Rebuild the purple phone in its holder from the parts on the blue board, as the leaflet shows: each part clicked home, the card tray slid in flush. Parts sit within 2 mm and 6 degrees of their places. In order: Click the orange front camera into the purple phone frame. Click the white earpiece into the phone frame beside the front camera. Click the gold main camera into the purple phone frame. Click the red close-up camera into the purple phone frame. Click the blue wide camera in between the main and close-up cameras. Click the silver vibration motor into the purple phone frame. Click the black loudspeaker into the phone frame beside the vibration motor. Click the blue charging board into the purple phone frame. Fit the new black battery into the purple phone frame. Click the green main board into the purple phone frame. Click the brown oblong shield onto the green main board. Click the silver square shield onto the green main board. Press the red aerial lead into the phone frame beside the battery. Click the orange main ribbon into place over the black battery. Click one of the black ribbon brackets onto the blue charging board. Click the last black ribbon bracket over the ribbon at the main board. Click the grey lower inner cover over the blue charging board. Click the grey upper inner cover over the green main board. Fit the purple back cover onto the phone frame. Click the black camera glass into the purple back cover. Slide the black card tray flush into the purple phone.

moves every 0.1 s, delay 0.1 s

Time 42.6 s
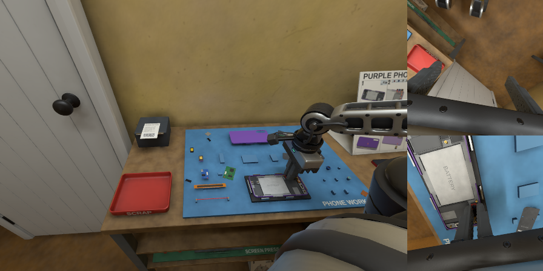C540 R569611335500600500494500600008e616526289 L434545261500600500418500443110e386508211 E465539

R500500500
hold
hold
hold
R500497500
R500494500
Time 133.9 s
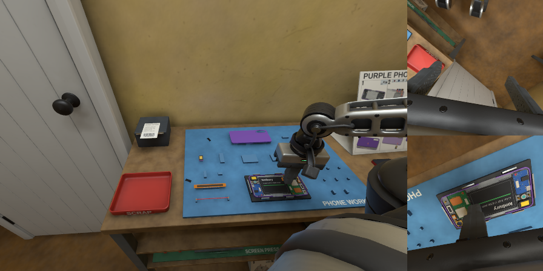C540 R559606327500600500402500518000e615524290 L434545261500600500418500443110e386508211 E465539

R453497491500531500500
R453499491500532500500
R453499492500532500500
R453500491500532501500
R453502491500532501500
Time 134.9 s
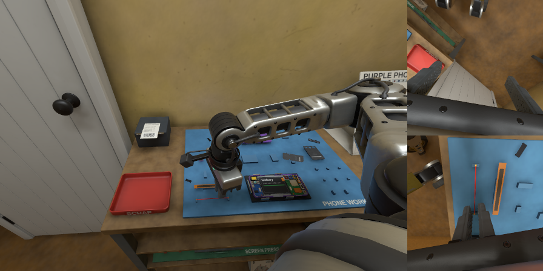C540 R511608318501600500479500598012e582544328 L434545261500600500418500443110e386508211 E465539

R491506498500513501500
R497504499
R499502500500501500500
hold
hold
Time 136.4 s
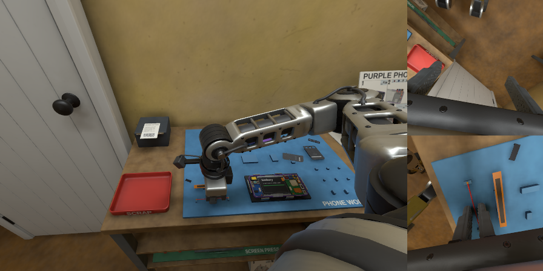C540 R509614318500600500494500600008e579547328 L434545261500600500418500443110e386508211 E465539

R500500500500500500497
hold
R500500500500500500497
hold
hold
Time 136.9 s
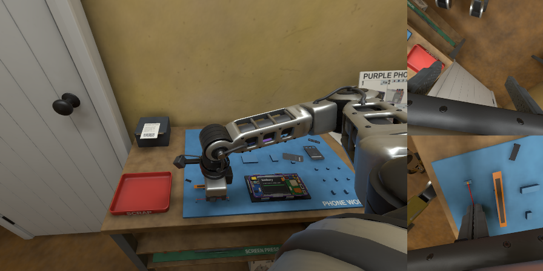C540 R509614318500600500494500600000e579547328 L434545261500600500418500443110e386508211 E465539

R500495500
R501490500
R505488500
R511488500
R521489501
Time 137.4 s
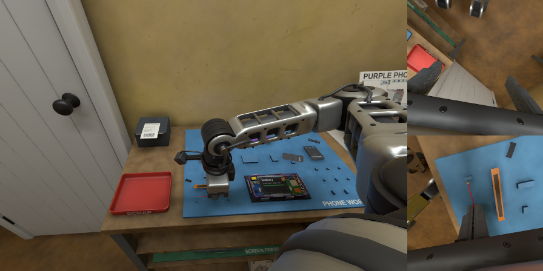C540 R511610318500600500494500600000e582544327 L434545261500600500418500443110e386508211 E465539

R530490501500501500500
R538492502
R543495502
R545497502
R545499502
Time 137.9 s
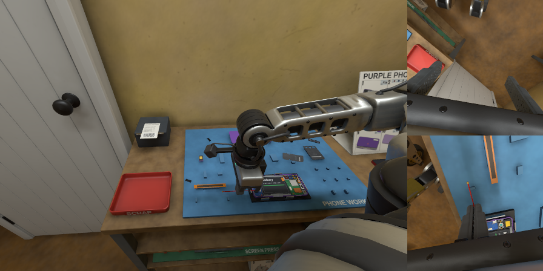C540 R532606319500600500495500600000e602535312 L434545261500600500418500443110e386508211 E465539

R545501502
R543503502
R537505502e518486466
R529506501
R518506501
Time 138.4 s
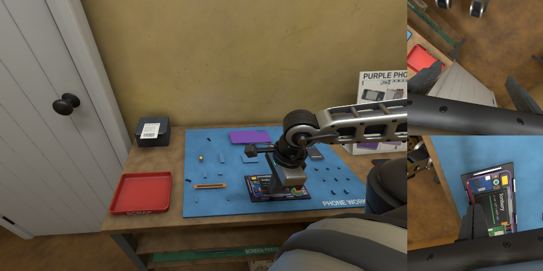C540 R553607320500600500495500600000e614525292 L434545261500600500418500443110e386508211 E465539

R509506501
hold
R501501500
hold
hold
R500503500
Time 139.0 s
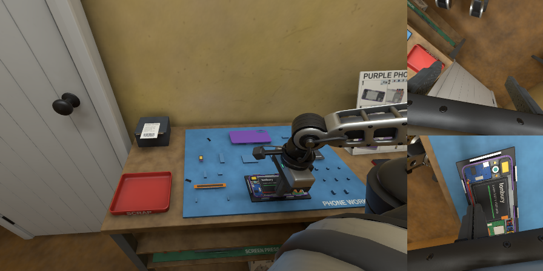C540 R556609320500600500495500600000e615524291 L434545261500600500418500443110e386508211 E465539

R499506500
R499505500
R500503500
hold
R500501500500500500510
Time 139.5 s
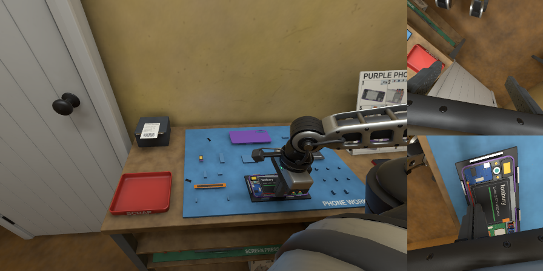C540 R556611320500600500495500600000e615525292 L434545261500600500418500443110e386508211 E465539

R500500500500500500508
hold
hold
hold
R500497500
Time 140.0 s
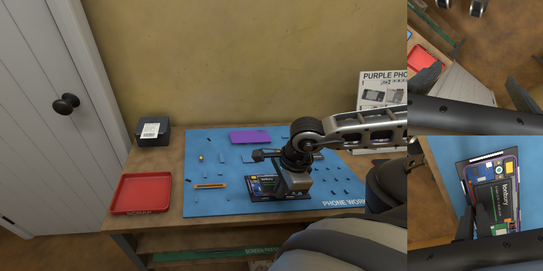C540 R556611320500600500495500600007e615525292 L434545261500600500418500443110e386508211 E465539

R500495500
R500497497
R500499495
R500500496
hold
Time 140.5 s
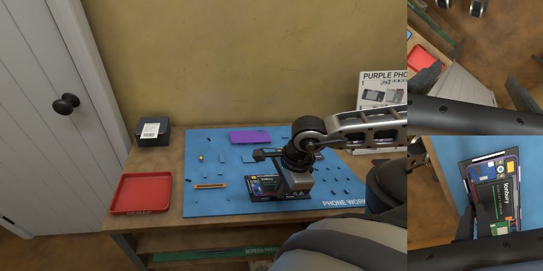C540 R556610318500600500495500600007e615524291 L434545261500600500418500443110e386508211 E465539

hold
R500500500500500500497
hold
hold
R500502500
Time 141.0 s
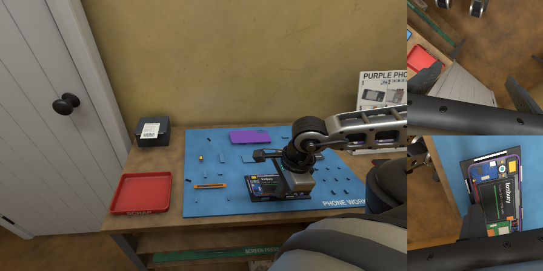C540 R556610318500600500495500600000e615524291 L434545261500600500418500443110e386508211 E465539

R500505500
R500506500
R501505500
R501506499
R501507499
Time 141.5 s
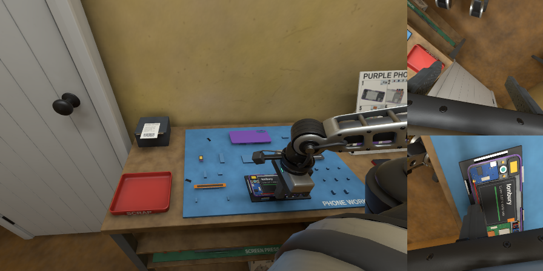C540 R556612319500600501495499600000e615524292 L434545261500600500418500443110e386508211 E465539

R501507499
hold
hold
R501500499
R500494500
R494489501
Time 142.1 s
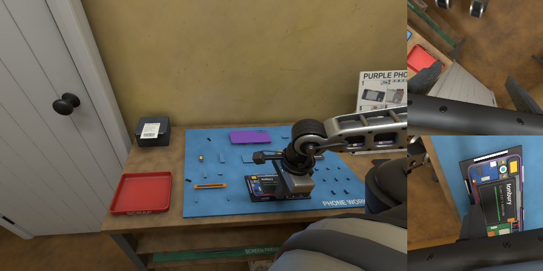C540 R556610318500600500495500600000e615524291 L434545261500600500418500443110e386508210 E465540

R484487502
R473490505
R464493508500500500522
R459496509
R456498509
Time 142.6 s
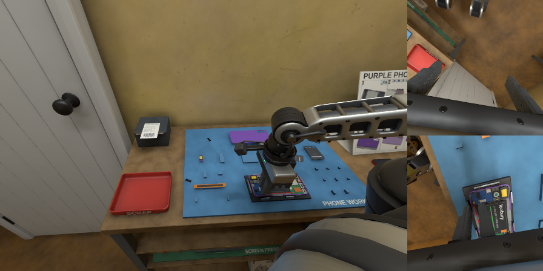C540 R538606322500600500495500600022e608531305 L434545261500600500418500443110e386508211 E465539

R456499509
R456501509
R456503509500499500500e461515533
R457504509
R464506507
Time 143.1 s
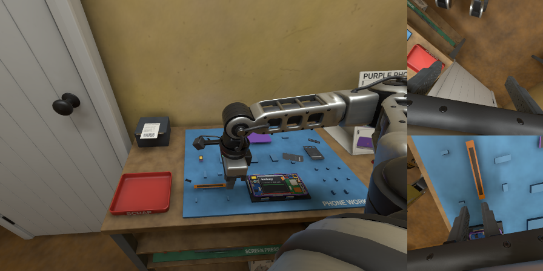C540 R516607327501600500494500600022e587541325 L434545261500600500418500443110e386508211 E465539

R472507505
R483507503
R492507502
hold
R499501500
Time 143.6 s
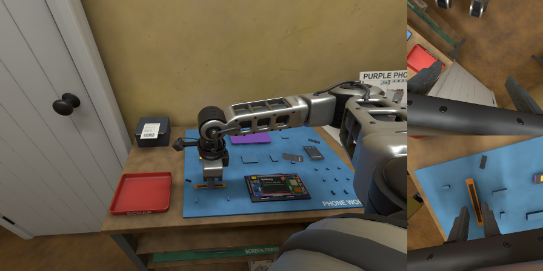C540 R507610328501600500494500600022e578545329 L434545261500600500418500443110e386508211 E465539

hold
hold
R501505501
R501510501
R501510501
R500506500
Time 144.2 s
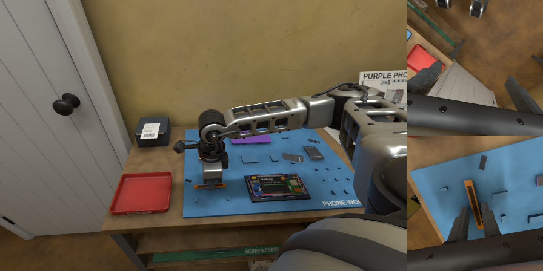C540 R507614329500600500494500600022e578546329 L434545261500600500418500443110e386508211 E465539

R500504500
R500503500
hold
hold
R500500500500500500488
hold
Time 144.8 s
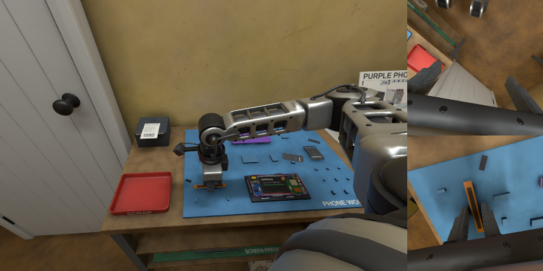C540 R507614329500600500494500600022e578546329 L434545261500600500418500443110e386508211 E465539

hold
R500500501501500500497
hold
hold
hold
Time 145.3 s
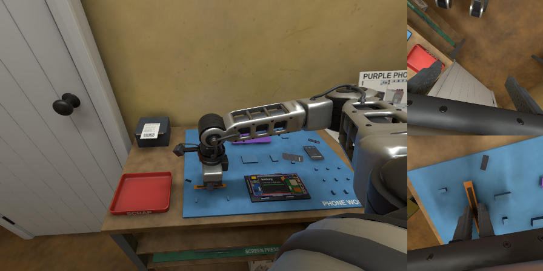C540 R507615328500600500494500600011e578546329 L434545261500600500418500443110e386508211 E465539

hold
R500495501
R501491501
R505488501
R511487499
R522488498
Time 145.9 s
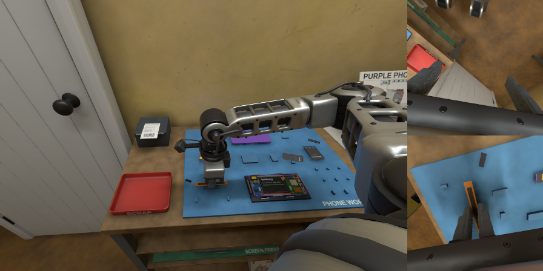C540 R510610328500600501494499600011e581544328 L434545261500600500418500443110e386508211 E465539

R532490498
R539493497
R544495496499501500500
R545497497
R545499497
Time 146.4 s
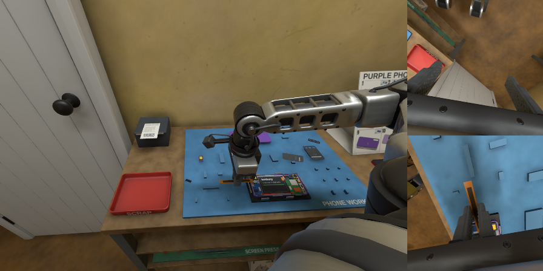C540 R531606327500600500495500600011e601536314 L434545261500600500418500443110e386508211 E465539

R546501496
R545503497
R538505497e520485467
R529506498500501500500e514491474
R518506499
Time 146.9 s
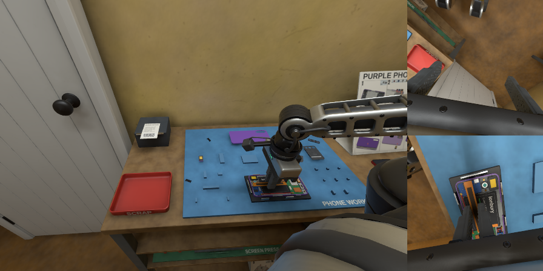C540 R553608325500600500495500600011e613527295 L434545261500600500418500443110e386508211 E465539

R509506500
R504504500
hold
R500500500
hold
hold
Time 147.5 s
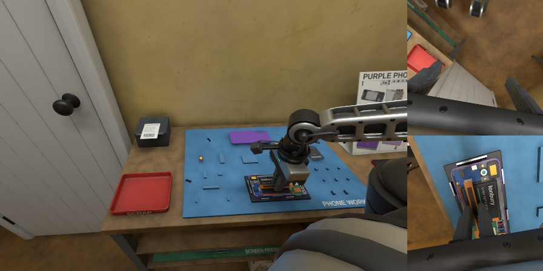C540 R556610325500600500496500600011e614526294 L434545261500600500418500443110e386508211 E465539

R499503500
R499505500
R500505500
R500503500
hold
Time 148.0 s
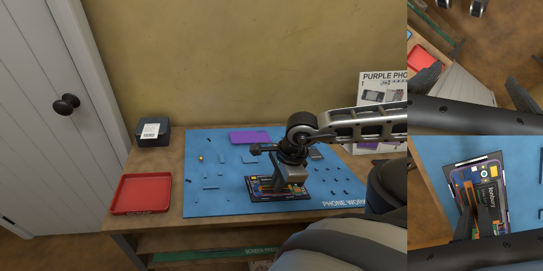C540 R555611325500600500496500600011e614526295 L434545261500600500418500443110e386508211 E465539

R500500500500500500507
hold
hold
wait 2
R500498500
R500496500
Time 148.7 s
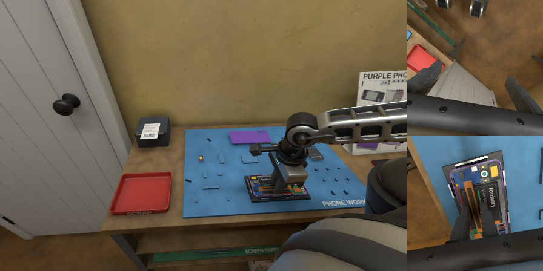C540 R555611325500600500496500600018e614526294 L434545261500600500418500443110e386508211 E465539

R500496500
hold
hold
R500500500500500500482
hold
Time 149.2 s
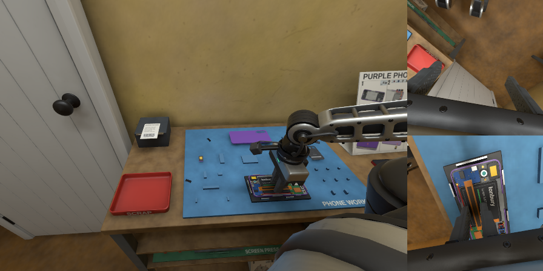C540 R556610325500600500496500600003e614526294 L434545261500600500418500443110e386508211 E465539

hold
hold
R500501500
R500503500
R500504500
R500505500
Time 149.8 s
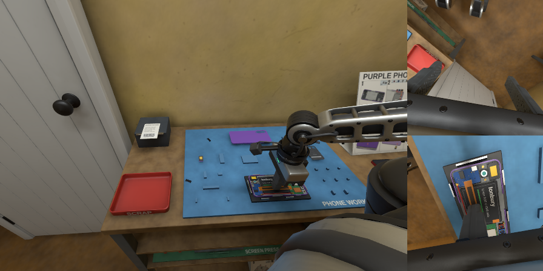C540 R556611325500600500496500600000e614526294 L434545261500600500418500443110e386508211 E465539

R501505499
R501506499
R502507499
R502508499
hold
hold
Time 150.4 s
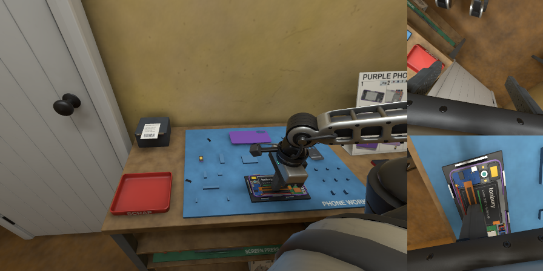C540 R556612325500600501496499600000e614526295 L434546261500600500418500443110e386508211 E465539

R502501499
R501495500
R495490507500499500500
R488489514500498500500
R481492524500496500500
R476494531500494500529
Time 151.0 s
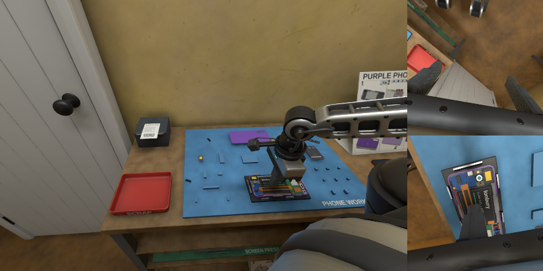C540 R551608331500600500492500600000e611528299 L434545261500600500418500443110e386508211 E465539

R472495536500493500500
R470496538500493500500
R470498539500493500500
R470499539501493500500
R470500538501493500500
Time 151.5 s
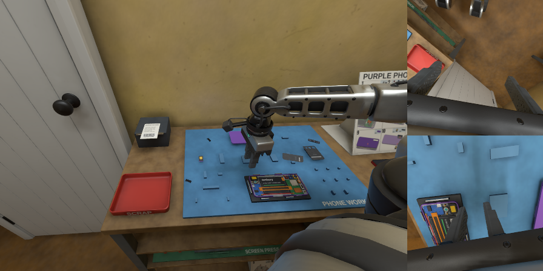C540 R536606350500600499480500598029e597537318 L434545261500600500418500443110e386508211 E465539

R470500538501493500500
R470501539500492500500
R470502539500492500500e460507523
R470503539501493500500e459504520
R471504538501493500500
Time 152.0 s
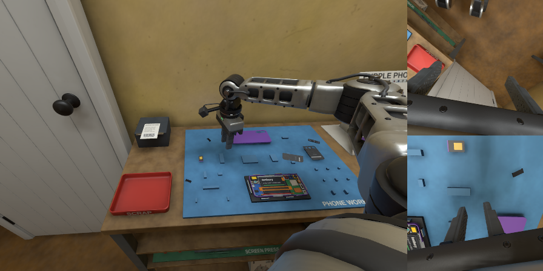C540 R520606371500600499466501594029e575542331 L434545261500600500418500443110e386508211 E465540

R476506532501493500500
R481506525501494500500
R488506516501496500500
R494506509501498500500
R499505504501499500500
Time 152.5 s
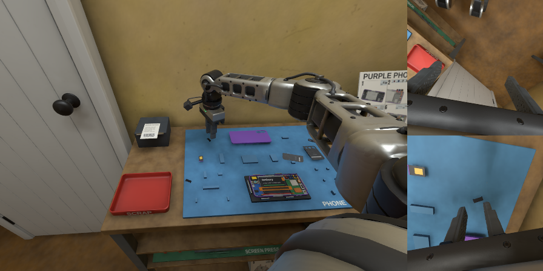C540 R509610385500600500457500590029e560544335 L434545261500600500418500443110e386508211 E465539

hold
R500500500
hold
R500501500500499500500
R500505500500495500500
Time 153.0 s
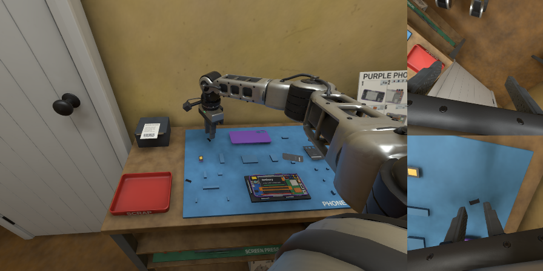C540 R509610385500600500456500590029e559545335 L434545261500600500418500443110e386508211 E465539

R500510500500491500500
R500511500
R500510500500498500500
R500508500
R500505500
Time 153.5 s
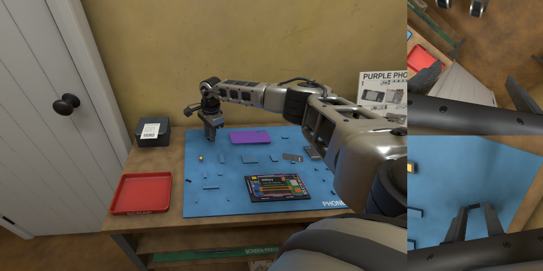C540 R509615385500600500448500585029e558547335 L434545261500600500418500443110e386508211 E465539

hold
hold
R500500500500500500486
hold
hold
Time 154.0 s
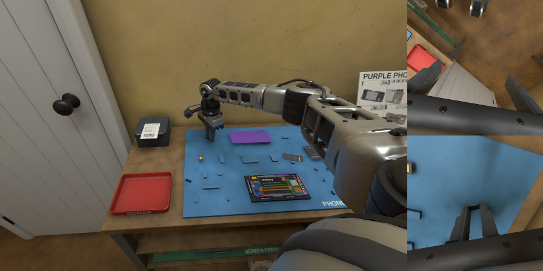C540 R509616385500600500448500585019e558547335 L434545261500600500418500443110e386508211 E465539

hold
R500500500500500500496
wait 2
R500493500
R501485499
R505483492500502500500
R510486483500503500500
R517488473500506500500
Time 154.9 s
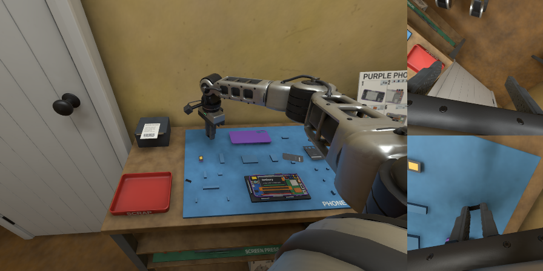C540 R511610382500600501450500587019e564544334 L434545261500600500418500443110e386508211 E465539

R522491463499509500500
R525494457499510500500
R527496455499510500500
R528497455499510500500
R527498454499510500500
